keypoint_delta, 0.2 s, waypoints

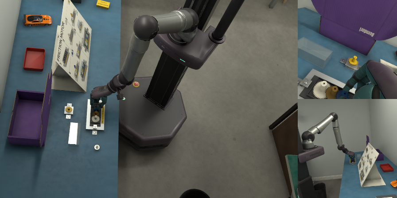R 69 1674 857, -5 95 -31, -100 -5 -2, 0, tips 16 35 124, 16 57 125, 6 44 68, -10 40 59, -21 40 54. Base. Camera 1730, 17 86 48, 98 -20 0

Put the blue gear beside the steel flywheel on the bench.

R500497500496499500505500500t501508498i501493498m500500498r500501498l500501499
